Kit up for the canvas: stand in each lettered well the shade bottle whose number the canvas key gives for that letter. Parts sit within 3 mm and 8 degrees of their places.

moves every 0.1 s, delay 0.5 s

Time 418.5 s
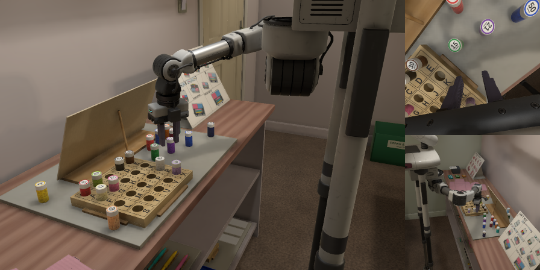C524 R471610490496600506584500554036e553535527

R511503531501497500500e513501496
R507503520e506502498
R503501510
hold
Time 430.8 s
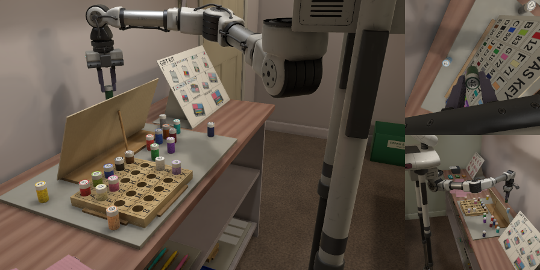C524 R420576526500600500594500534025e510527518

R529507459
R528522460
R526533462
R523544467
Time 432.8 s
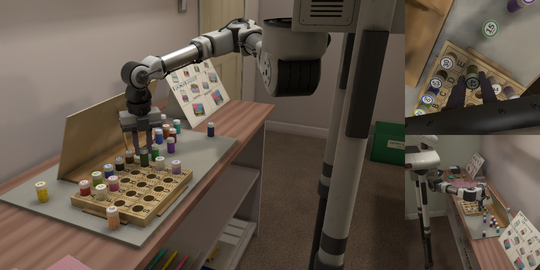C524 R453613479500600500594500534025e529537526

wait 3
R500501500
R500504500
R500506500
R500506500
R500506500
R500506500
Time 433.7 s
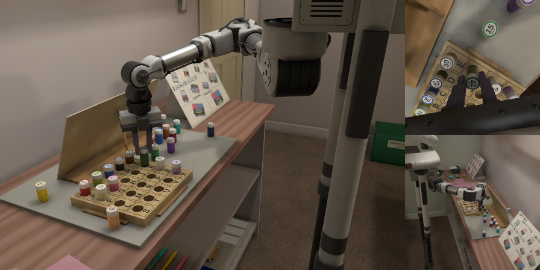C524 R453613479500600500594500534025e529537526

R500506500
R500506500
R500505500
R500504500
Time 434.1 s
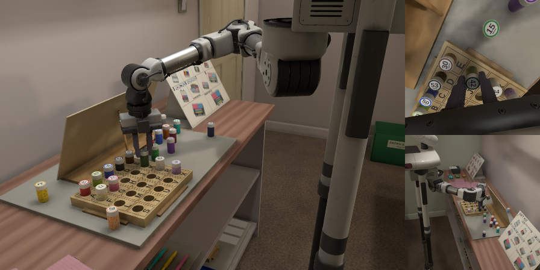C524 R453615479500600500594500534025e529537526

R500503500500500500511
hold
hold
hold
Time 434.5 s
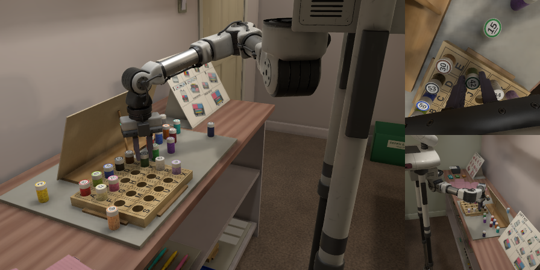C524 R453617479501600500594500534025e528539526

hold
hold
hold
hold
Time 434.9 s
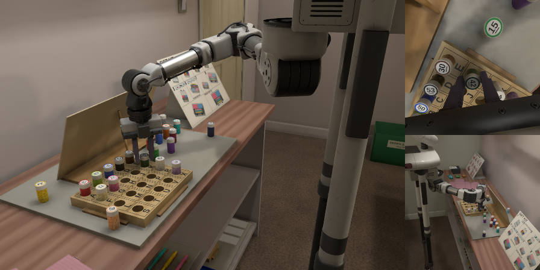C524 R453618479500600500594500534036e528539526

R500491500
R500482501
R501478504
R502482509
R505491521
R507499533
R509506541
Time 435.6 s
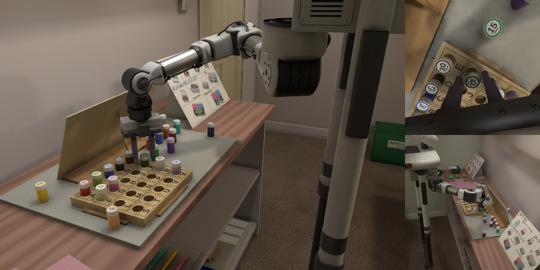C524 R453616479501600500594500534036e528539526

R509509540e524508503
R507509532
R505506521
R502503510
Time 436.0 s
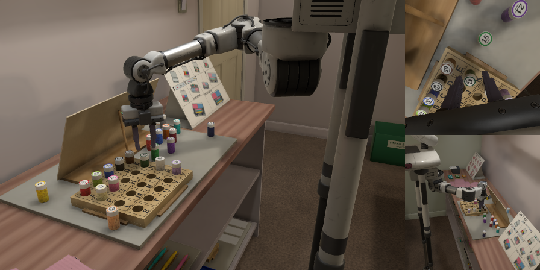C524 R454610483500600500594500534036e532535526

hold
hold
hold
hold
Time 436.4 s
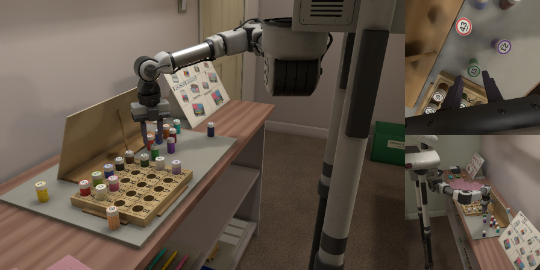C524 R458613499500600500594500534036e542537527

R500505499
R500510499
R500515499
R500515500500500501484
R500510500
R500505500
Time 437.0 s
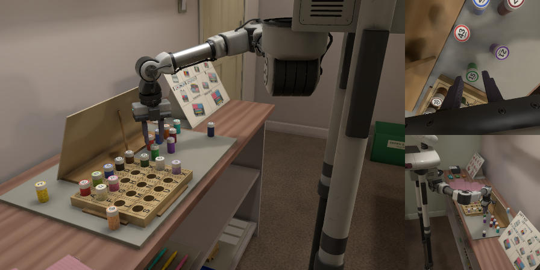C524 R458614501500600500594500534036e543537527

R500502500
hold
hold
hold
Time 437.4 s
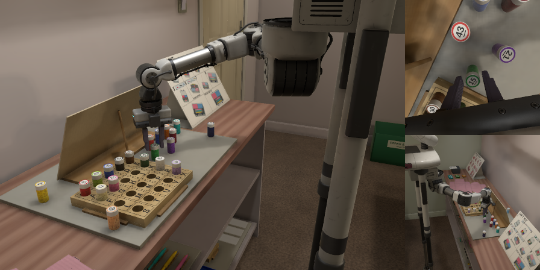C524 R458620501500600500594500534036e542540527

R500501500500500500492
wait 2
R499491498
R498480495
R496470490
R494466483
R491467474
R488471466
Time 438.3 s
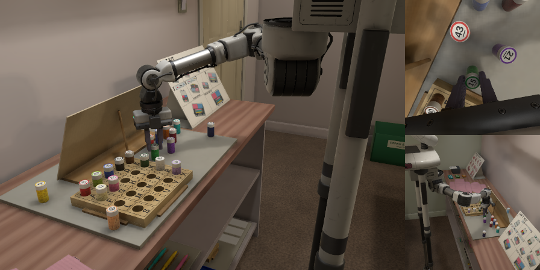C524 R458620501500600500594500534025e542541527

R485481456
R482491449
R481504445
R482513446500500500500
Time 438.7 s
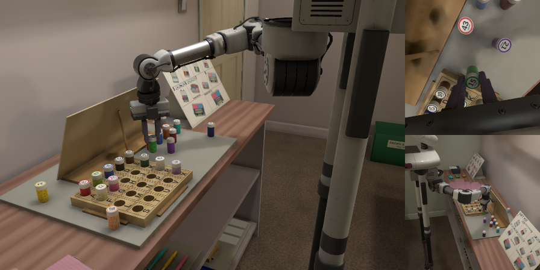C524 R457610497499600500594501534025e541535527

R485521454
R488524463
R491521475
R494515485
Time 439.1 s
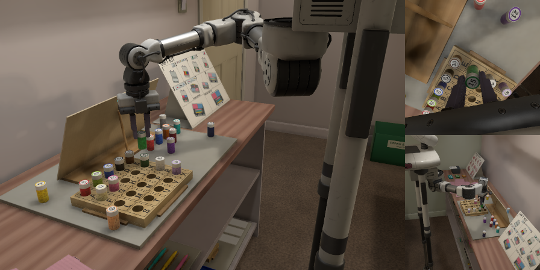C524 R451601480500600500594500534025e529530525

R498507494
hold
hold
hold
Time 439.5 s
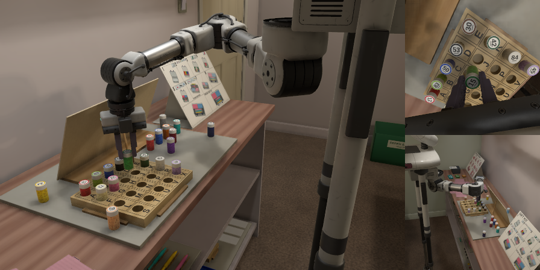C524 R445607463500600500594500534025e511534520

R500501500
R500503500
R500505500
R500505500
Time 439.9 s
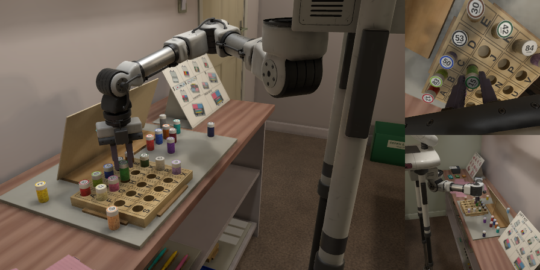C524 R443613457500600500594500534025e507536518

R500506500
R500506500
R500506500
R500506500
R500506500
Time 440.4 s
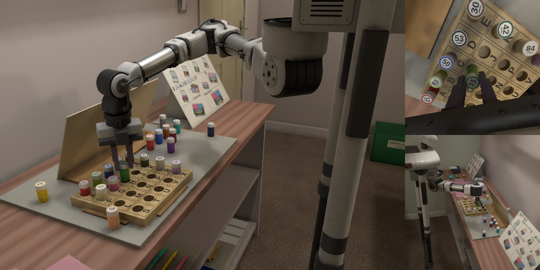C524 R443614457500600500594500534025e507536518

R500505500
R500504500500500500511
hold
hold
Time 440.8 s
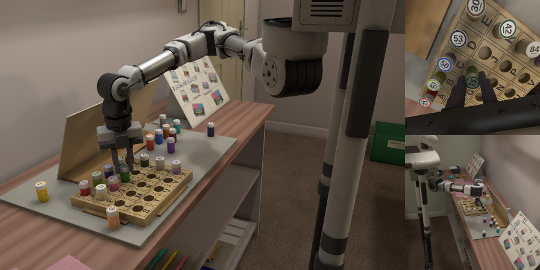C524 R443616457500600500594500534025e507537518

hold
hold
hold
hold
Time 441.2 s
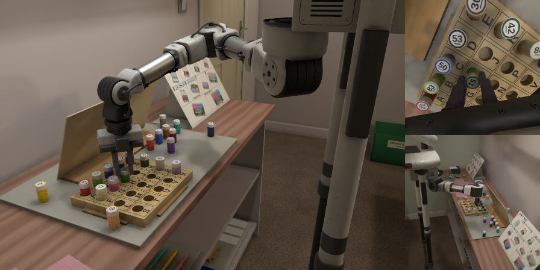C524 R443618457500600500594500534025e507539518

hold
R500490502
R499479503
R498465506e506485501
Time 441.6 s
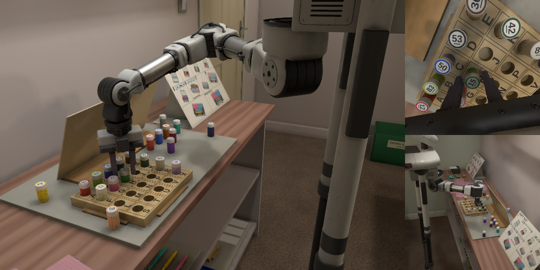C524 R443618457500600500594500534036e507539518

R496456508e509481502
R494448512e510477501
R493445515
R490444519
R487446523
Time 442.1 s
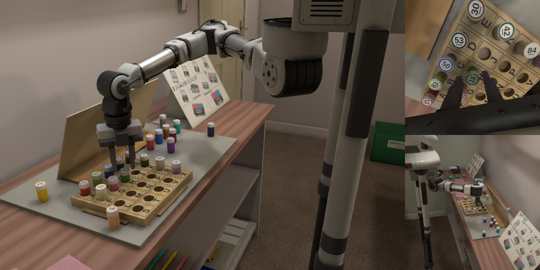C524 R443613458500600500594500534036e507536519

R484450528
R480455532
R475464536
R471474540
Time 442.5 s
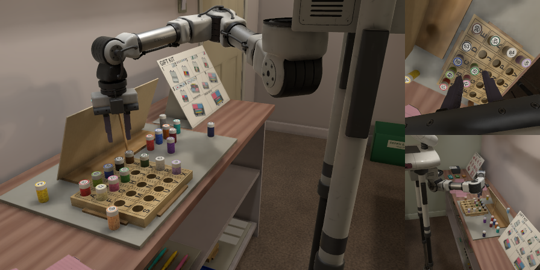C524 R441591463500600500594500534036e511528519

R467487543
R465498544
R465512543
R466523541501500500500
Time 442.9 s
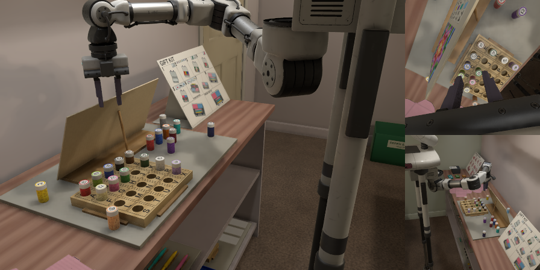C524 R434572475500600500594500534036e514519518

R468534538
R471542533
R474548529
R477551525
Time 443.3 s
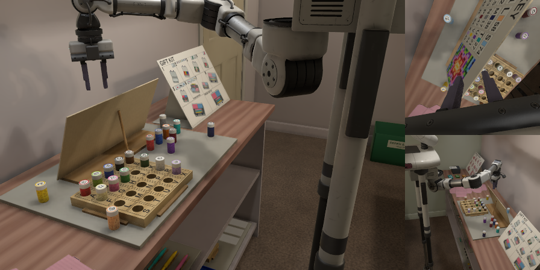C524 R420567492500600499594500534036e508519515

R479554523
R481555520
R483551517
R486545514
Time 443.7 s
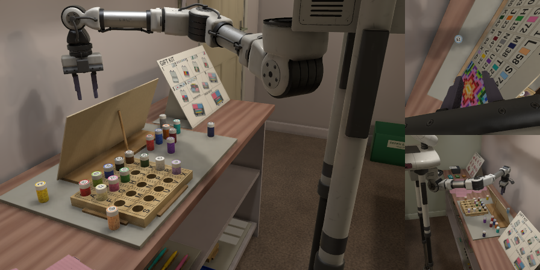C524 R408580507500600499594500534036e499527512

R491534509
R494522505
R497510502
hold
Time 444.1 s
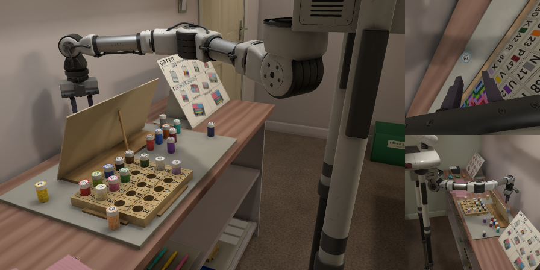C524 R400601516500600499594500534036e491538508

hold
R500500500
R500501500
R500505500
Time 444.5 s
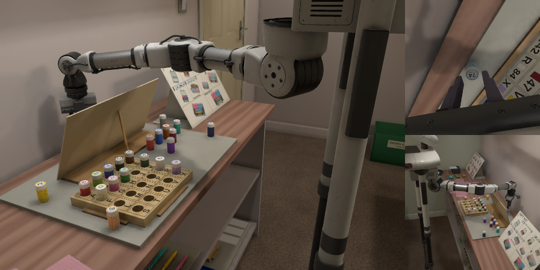C524 R396614519500600500594500534036e485546504

R500510500
R499514500
R499515500500500500484
R500511500
R500506501
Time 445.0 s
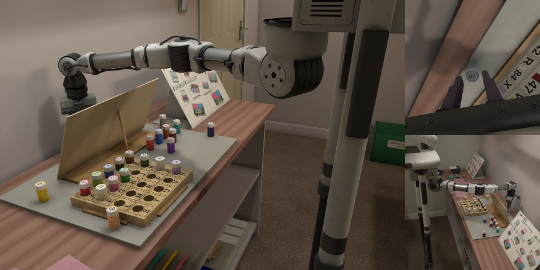C524 R396614519500600500594500534036e485547504

hold
hold
hold
hold
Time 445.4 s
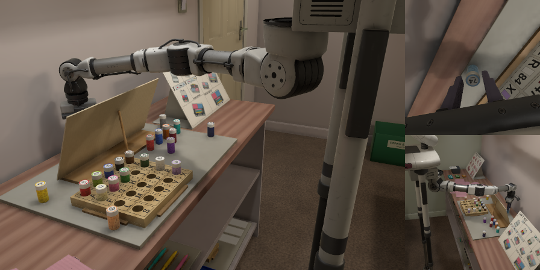C524 R396619519500600500594500534036e484549503

R500500500500500500492
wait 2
R502491495
R504480489
R508464482
R510453478
R512447475
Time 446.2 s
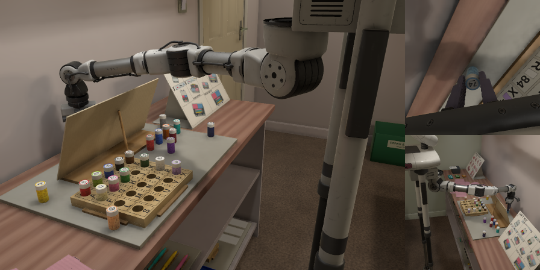C524 R396620520500600500594500534025e484550503

R512446474
R513447474
R513446474
R515447474
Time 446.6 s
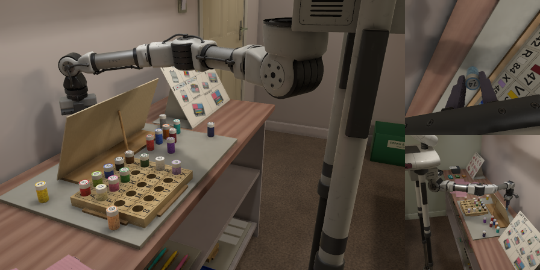C524 R398610514499600500594501534025e487546506

R515448473
R516450471
R518453468
R523461462
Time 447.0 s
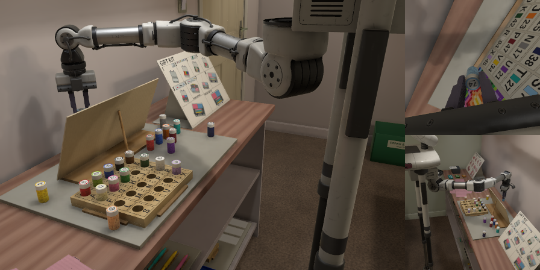C524 R403589504499600501594500534025e493534510

R527472457
R530490453
R531507452
R531522454
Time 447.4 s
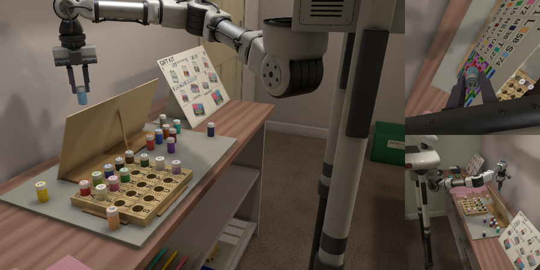C524 R409570494499600500594500534025e497522510

R529531458
R527538461
R526541462
R526542463499500500500
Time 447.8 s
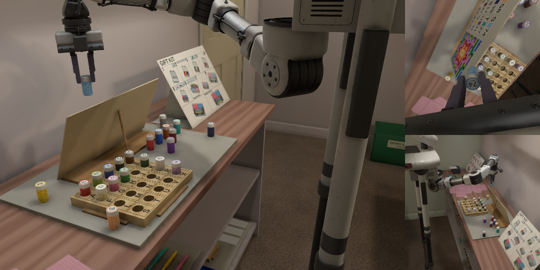C524 R419558477500600501594500534025e502514510

R525542464
R525542464
R525542465
R526542465
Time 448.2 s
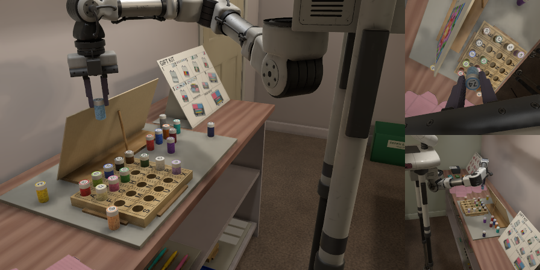C524 R433572458500600501594500534025e505516513

R526541465
R525541465
R524539468
R518529476
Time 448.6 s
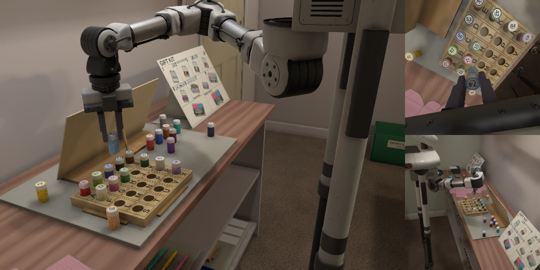C524 R443589444500600500594500534025e502522513

R512518485
R505508494
hold
hold
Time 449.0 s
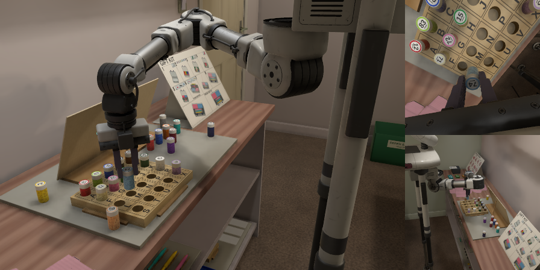C524 R452604431500600500594500534025e494528509

R500499500
R500500500
R500502500
R499505500
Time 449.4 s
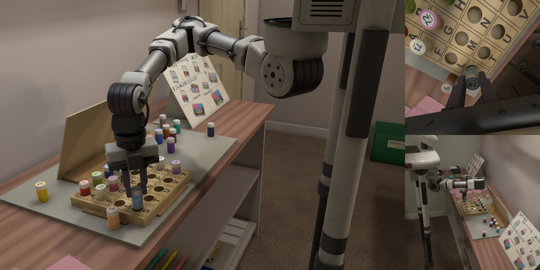C524 R458613424500600500594500534025e489533506

R499506500
R500506500
R500505500
R500506500
R500506500
R500506500
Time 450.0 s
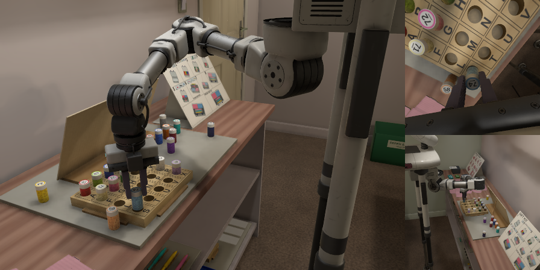C524 R458614424500600500594500534025e489533506

R500505500
R500504500500500500511
hold
hold
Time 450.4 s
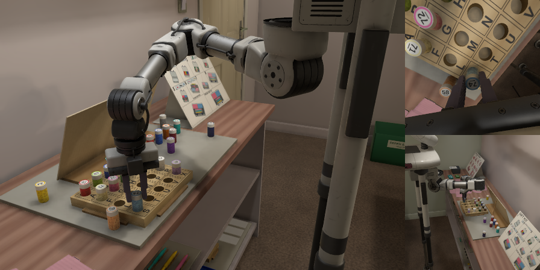C524 R458616424500600500594500534025e488534506

hold
hold
hold
hold
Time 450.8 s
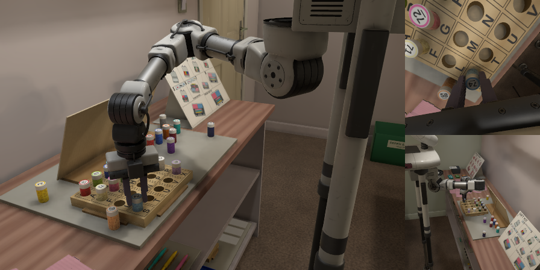C524 R458618424500600500594500534025e488536506

hold
R500492500
R500483500
R499479500
R497482498
R490490492
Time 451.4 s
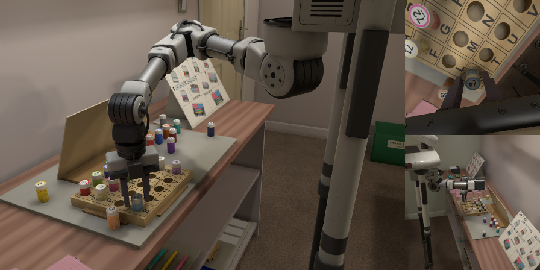C524 R458618424500600500594500534036e488536506

R482498486
R477504482
R476508481
R480509485
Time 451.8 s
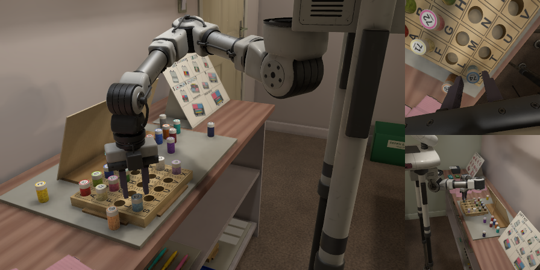C524 R457612424500600500594500534036e489533506

R486507490
R493504495500500501500
hold
hold
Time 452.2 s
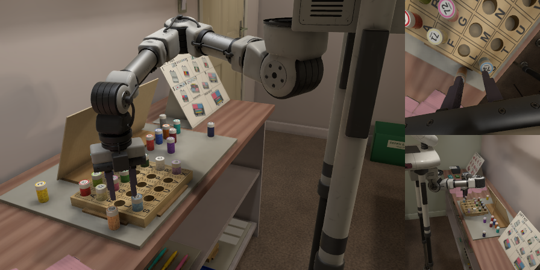C524 R450611418501600500594499534036e483532501

hold
R500505500
R500511500
R500515500
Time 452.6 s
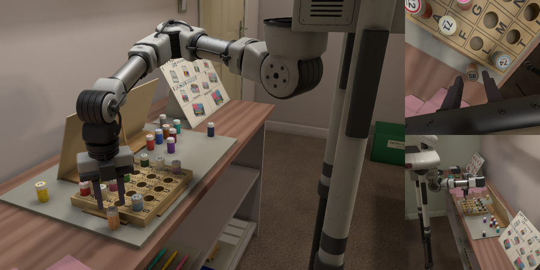C524 R445614415500600500594500534036e478535496

R500514500500500500484
R500510500
R500506500
hold
hold
